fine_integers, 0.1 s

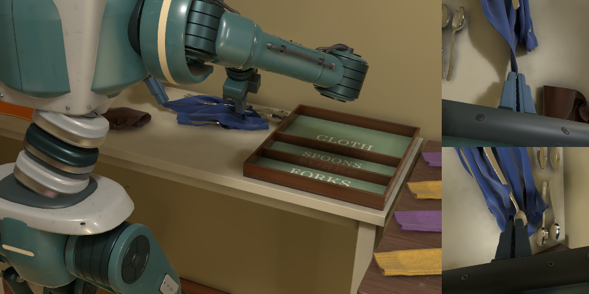R 496 -149 58, 40 11 -91, 91 -1 41, 3. L 492 62 45, 2 -48 -87, -97 22 -14, 2. Base. Camera -886 -650 719, 82 33 -46, 38 -93 1
49620,-14867,5752,20175,20481,5491,273,49246,6200,4539,17033,-22060,5840,176,0,0,0

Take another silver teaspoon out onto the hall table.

49743,-16520,5856,20884,19618,5216,325,49271,6619,4423,17159,-22112,5692,280,-3,13,3
